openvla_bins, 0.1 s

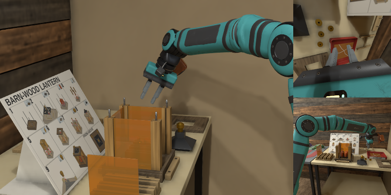R 5 1 1498, -44 82 36, -90 -41 -15, 30. Camera 518, -2 -97 -24

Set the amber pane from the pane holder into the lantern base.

126 126 110 130 121 121 70
